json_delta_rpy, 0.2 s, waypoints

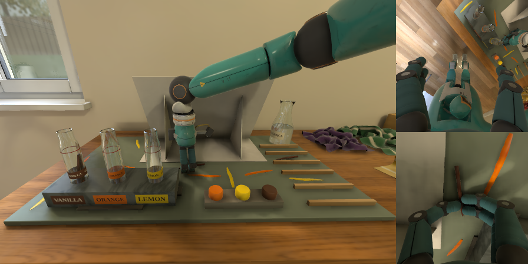R 489 -339 11, -1 0 -100, -85 53 1, 0, tips 0 -10 129, 12 7 130, -12 7 130. L 440 -22 428, 1 0 -100, 0 -100 0, 126, tips 0 75 145, 12 -74 147, -12 -74 147. Base. Head -46 21. Camera 173 -67 292, 65 -67 -36, -72 -70 0

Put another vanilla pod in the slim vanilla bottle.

{"right": {"position": {"x": 0.1, "y": -0.2, "z": 18.4}, "rotation": {"roll": 0.1, "pitch": -0.4, "yaw": 0.4}, "thumb": {"thumb_x": 0.0, "thumb_y": 2.7, "thumb_z": -0.9}, "index": {"index_x": 0.0, "index_y": -2.7, "index_z": -0.6}, "middle": {"middle_x": 0.0, "middle_y": -2.6, "middle_z": -0.8}}, "left": {"position": {"x": -0.1, "y": 0.5, "z": 0.0}, "rotation": {"roll": -0.1, "pitch": 0.3, "yaw": 0.0}}, "base": {"forward": -0.4, "left": -0.3, "turn_left": 0.0}, "head": {"pan": 0.1, "tilt": -0.1}}
